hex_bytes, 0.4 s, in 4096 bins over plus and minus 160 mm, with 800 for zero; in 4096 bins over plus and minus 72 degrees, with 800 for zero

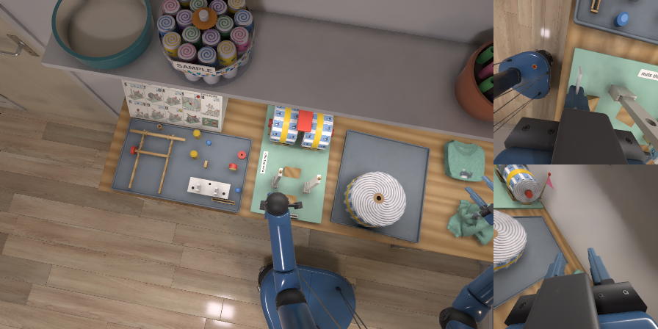R 746 975 152, -27 43 86, 49 -70 51, 46. L 92 1220 95, -3 100 0, 15 1 99, 3. Base. Camera 1312, 0 98 22, 100 0 0

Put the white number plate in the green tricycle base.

80080080080080080081E4E67C48B77F97EB818FEF800800800
